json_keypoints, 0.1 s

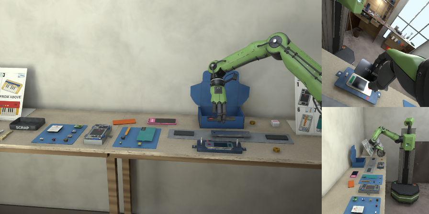R 471 -378 153, -4 2 -100, -9 100 3, 54, tips 14 13 124, 24 81 126, 6 82 125, -10 42 58. Base. Camera 446 979 675, 20 -92 -34, -98 -21 0
{"arm": {"points": [475.6, -380.3, 272.4, 474.1, -414.3, 151.6, 467.4, -341.0, 153.5], "thumb": [14.3, 13.0, 124.3], "index": [24.1, 81.3, 125.6], "middle": [6.4, 81.8, 125.3], "ring": [-10.1, 42.1, 58.4]}, "base": [0.0, 0.0, 0.000]}

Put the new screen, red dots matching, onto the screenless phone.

{"arm": {"points": [475.7, -380.7, 250.3, 473.5, -407.1, 129.6, 468.1, -348.6, 131.2], "thumb": [15.1, 18.3, 124.3], "index": [23.9, 78.5, 125.5], "middle": [6.3, 79.2, 125.0], "ring": [-10.1, 41.7, 58.8]}}
